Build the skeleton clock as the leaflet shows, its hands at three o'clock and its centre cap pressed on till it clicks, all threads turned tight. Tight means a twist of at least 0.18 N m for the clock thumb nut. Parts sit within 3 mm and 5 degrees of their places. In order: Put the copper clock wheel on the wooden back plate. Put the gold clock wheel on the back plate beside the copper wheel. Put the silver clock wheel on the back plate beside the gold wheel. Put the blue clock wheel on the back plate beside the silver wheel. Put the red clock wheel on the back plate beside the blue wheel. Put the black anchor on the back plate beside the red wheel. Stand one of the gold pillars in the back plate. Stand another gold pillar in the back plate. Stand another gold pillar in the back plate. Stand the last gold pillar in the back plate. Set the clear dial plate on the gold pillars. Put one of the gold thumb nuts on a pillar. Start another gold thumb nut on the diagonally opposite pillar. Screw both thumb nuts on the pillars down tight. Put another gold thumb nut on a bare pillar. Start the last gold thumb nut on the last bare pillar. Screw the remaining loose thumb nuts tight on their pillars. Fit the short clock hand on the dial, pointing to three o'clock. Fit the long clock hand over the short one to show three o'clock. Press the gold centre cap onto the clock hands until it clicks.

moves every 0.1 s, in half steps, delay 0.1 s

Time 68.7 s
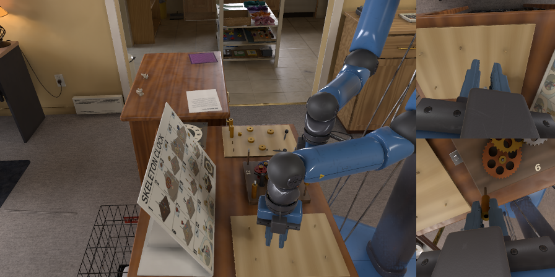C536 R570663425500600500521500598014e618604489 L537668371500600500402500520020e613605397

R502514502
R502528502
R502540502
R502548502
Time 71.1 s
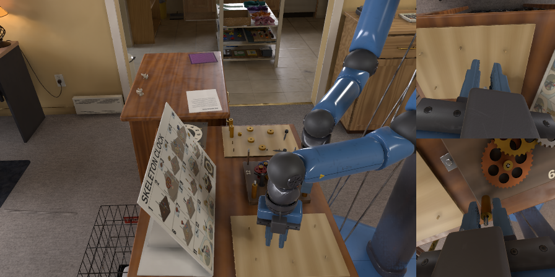C536 R570675425500600500521500598023e617603489 L537668371500600500402500520020e613605397

R500496500
R502484500
R502468502
R500450504
R497442512500502500500
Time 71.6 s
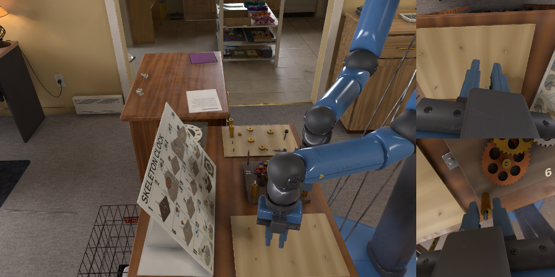C536 R570672425500600500521500598023e618604489 L537668371500600500402500520020e613605397

R489462535500510498500
R481486563502516498500
R473500588502520500500
R465506606500526500503
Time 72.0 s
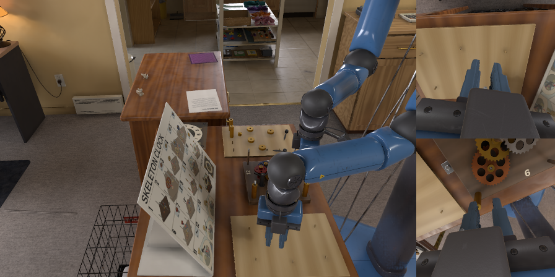C536 R568663433500600500528500596023e619605494 L538668371500600500402500520020e613605397

R459506611500528500500
R453506609500526500500
R446508604502526500500
R438506599502528502504
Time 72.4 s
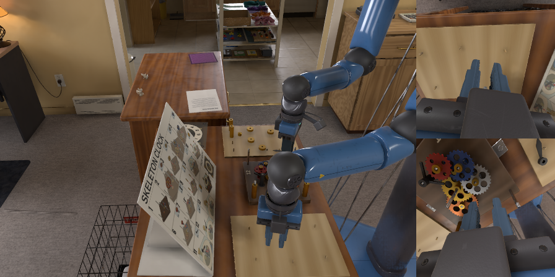C536 R559664457501600499547500589023e623607504 L537668371500600500402500520020e613605397

R432506597502528502500
R426506592502528500500
R424506592502528500500
R422506592502526500500
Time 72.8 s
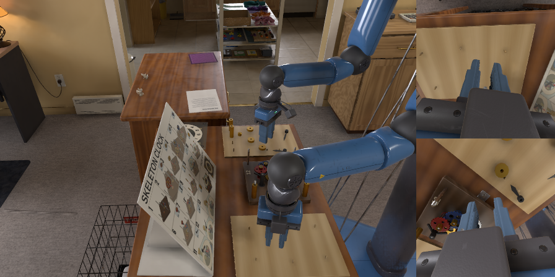C536 R544666478501600500564500576027e619607507 L538668371500600500402500520020e613605397

R422506592500526502500
R425506588500526502503
R431506581502524500500
R442506570502520500500
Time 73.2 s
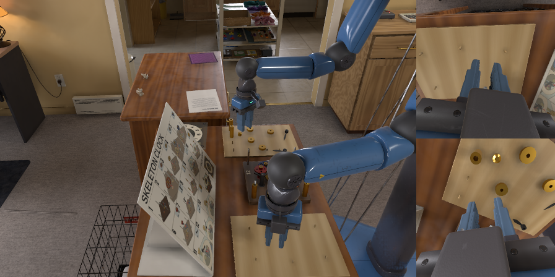C536 R528667499501600499579500562027e606604509 L537668371500600500402500520020e613605397

R462514543502514502500
R482518521
R496512506
R500502500500500500500
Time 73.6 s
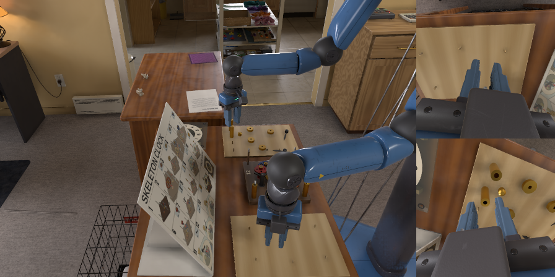C536 R519671509500600500585500553030e598601512 L537668371500600500402500520020e613605397

hold
hold
hold
hold
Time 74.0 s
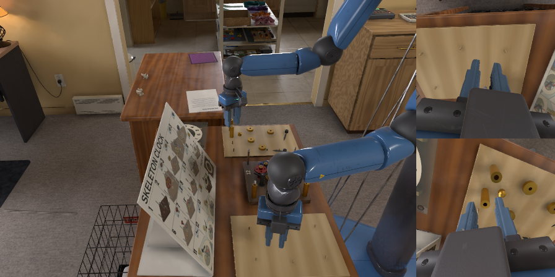C536 R519671509500600500585500553030e598600512 L538668371500600500402500520020e613605397

R500500500
hold
R498498500
hold
hold
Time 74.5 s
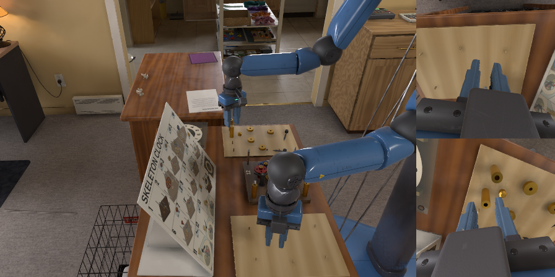C536 R518671509500600500585500553030e597600512 L538668371500600500402500520020e613605397

R500502500
R500508500
R502516500
R502522500
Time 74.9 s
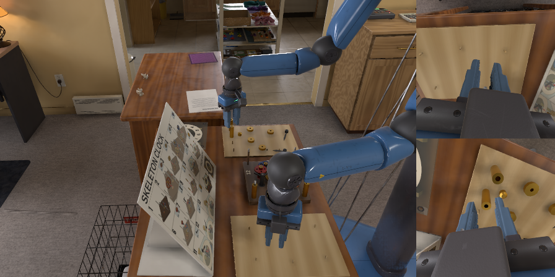C536 R518672509500600500585500553030e597600512 L537668371500600500402500520020e613605397

R500526500
R500524500
R502520500
R502510500
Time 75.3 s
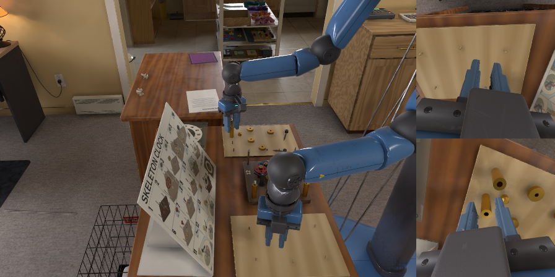C536 R519678509501600500585500553030e596600512 L537668371500600500402500520020e613605397

hold
hold
R500500500500500500470
hold
hold
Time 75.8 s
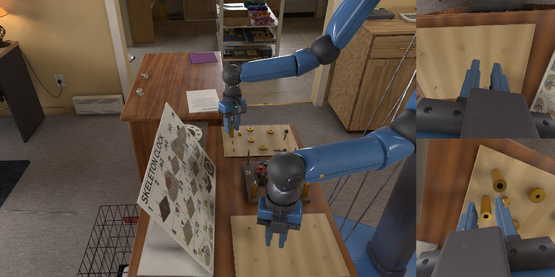C536 R518679509500600500585500553030e596600512 L538668371500600500402500520020e613605397

hold
hold
hold
hold
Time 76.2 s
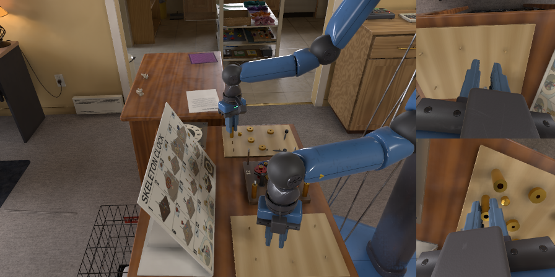C536 R518679509500600500585500553014e596600512 L537668371500600500402500520020e613605397

hold
R502480498
R502462494
R506456470
R515456441
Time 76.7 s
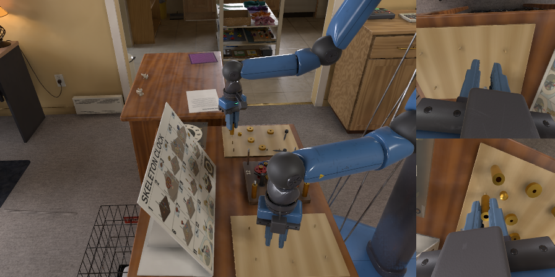C536 R519673508500600500585500553014e597600512 L537668371500600500402500520020e613605397

R521454413
R527456392
R527456384
R527456386
